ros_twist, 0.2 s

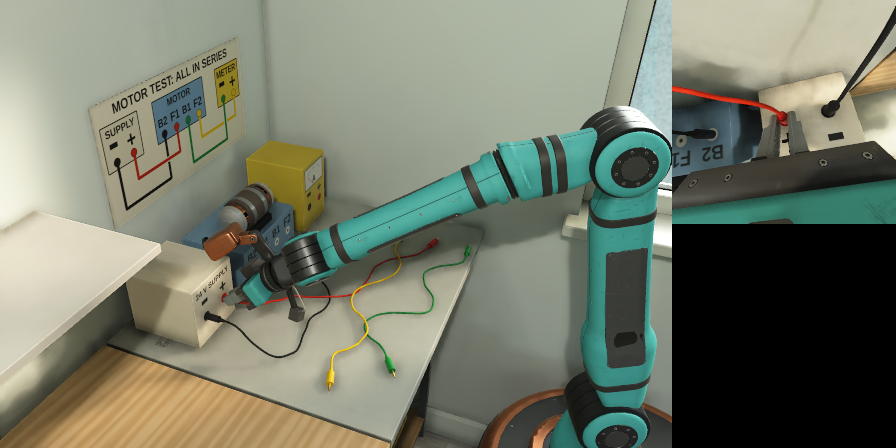R 811 171 66, 78 -5 -63, 6 100 0, 12. Camera 269 1042 854, 29 -80 -52, -94 -34 0

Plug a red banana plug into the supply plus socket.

twist: {linear: {x: -0.006, y: 0.002, z: 0.001}, angular: {x: 0.00, y: 0.00, z: 0.00}}
gripper: {position: 0.000}
